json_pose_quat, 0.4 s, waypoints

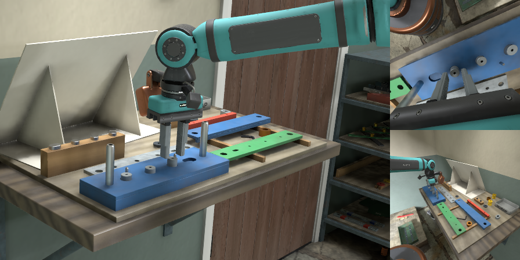R 387 439 74, 0 1 -100, -26 97 1, 30. Base. Camera -734 896 493, 87 -39 -29, -39 -92 7
{"arm": {"position": [0.387, 0.439, 0.074], "rotation": [0.000, -0.131, 0.991, 0.003], "gripper": 0.030}, "base": [0.000, 0.000, 0.000]}

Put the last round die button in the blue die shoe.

{"arm": {"position": [0.387, 0.438, 0.074], "rotation": [-0.001, -0.131, 0.991, 0.002], "gripper": 0.000}}
